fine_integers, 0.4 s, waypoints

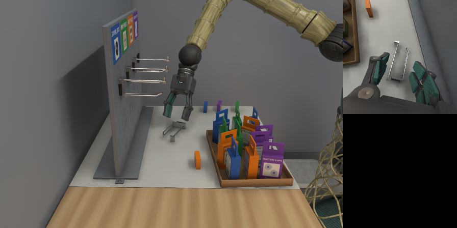R 793 -398 68, 46 26 -85, 50 -87 0, 62. Camera 1418 490 522, -52 -76 -38, -83 56 -1
79275,-39753,6827,-27928,-7402,-8026,6187

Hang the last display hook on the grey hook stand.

81560,-38538,2962,-27860,-7391,-8149,6187
